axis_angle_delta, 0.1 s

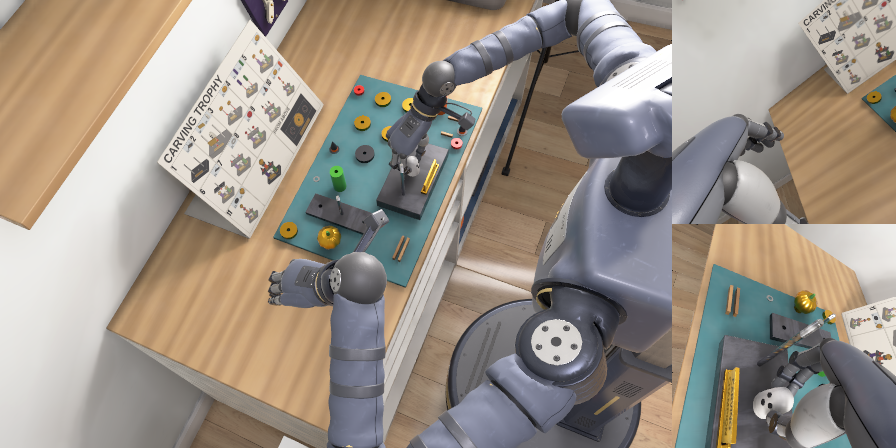R 462 -208 893, -2 -6 -100, 46 88 -6, 20, tips 15 30 124, 24 65 125, 6 64 125, -10 42 56, -22 42 51. L 448 240 1162, 0 0 -100, -100 0 0, 96, tips 15 12 123, 21 -106 124, 4 -106 125, -13 -107 122, -28 -104 102. Base. Camera 151 502 2114, 30 -36 -88, -90 -41 -13

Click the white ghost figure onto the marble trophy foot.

right position: 0.0 0.0 -1.0; rotation: 0.33 -0.64 -0.69 1.7; gripper: 0.6; thumb: 0.2 1.8 -0.6; index: -0.2 -1.0 -0.3; middle: 0.0 -0.9 -0.4; ring: 0.0 0.0 0.0; little: 0.0 0.0 0.0
left position: 0.0 0.0 0.0
base: 0.0 0.0 0.0
